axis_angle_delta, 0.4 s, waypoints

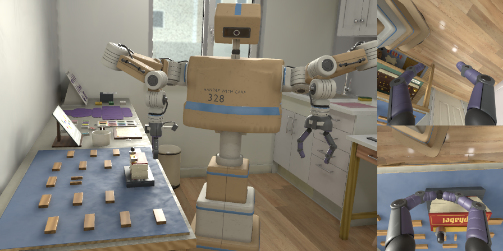R 303 -267 74, 0 0 -100, 94 35 0, 10, tips 0 -14 129, 0 12 130. L 343 317 151, 0 0 -100, 51 86 0, 68, tips 0 43 146, 0 -42 147. Base. Camera 1592 117 518, -96 -19 -22, -20 98 3

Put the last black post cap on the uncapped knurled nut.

right position: 7.6 -3.0 5.1; rotation: -0.02 0.10 0.99 0.5; gripper: 0.0; thumb: 0.0 0.4 -0.2; index: 0.0 -0.7 -0.3
left position: 0.0 0.0 0.0; rotation: 0.75 0.66 0.06 0.1; gripper: 6.8; thumb: 0.0 0.0 0.0; index: 0.0 -0.1 0.0
base: 0.0 0.0 0.0
